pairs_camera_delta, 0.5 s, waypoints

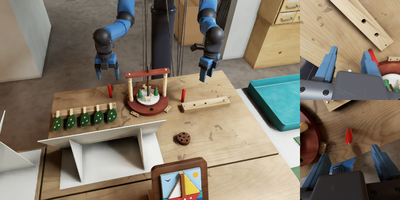R -210 -118 1171, 0 71 70, -100 -4 4, 80. L 274 -115 1134, 0 71 71, -72 50 -49, 48. Base. Camera 1735, 0 -71 -71

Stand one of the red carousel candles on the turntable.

R: position x=+0 y=+30 z=+17 | L: position x=+0 y=+0 z=+0 | base forward=+0 left=+0 turn_left=+0.0
